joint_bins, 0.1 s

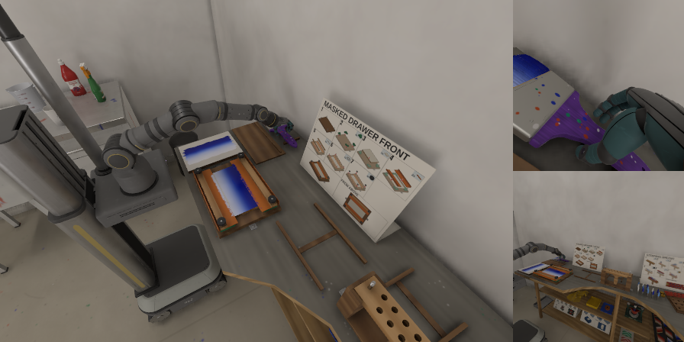R joints 15 63 25 55 -34 19 22, 739 6 28, 19 13 -97, 98 -8 18, 46, tips 13 10 104, 18 69 105, 3 68 105. Torso joints 513. Base. Camera 225 -791 703, 29 65 -71, 89 -45 -5

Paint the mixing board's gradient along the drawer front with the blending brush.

130 118 128 138 129 128 130 145 128 128 128 128 128 128 128 128 128 128 128 128 128
